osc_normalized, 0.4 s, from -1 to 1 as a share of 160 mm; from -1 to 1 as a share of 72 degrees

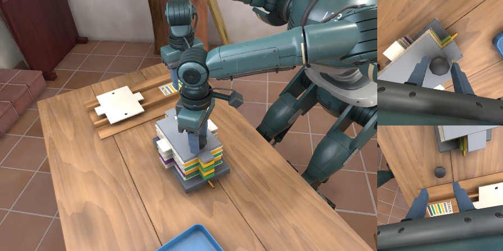R 475 -113 144, 1 -1 -100, 100 -1 1, 48. L 558 110 133, 0 0 -100, 78 62 0, 45. Base. Camera 801 568 671, -32 -66 -68, -87 48 -7

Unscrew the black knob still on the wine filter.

[0.000, 0.000, 0.000, 0.000, 0.000, 0.000, 0.12, 0.002, 0.001, 0.000, 0.004, 0.003, -0.478, 0.19, 0.000, 0.000, 0.000]
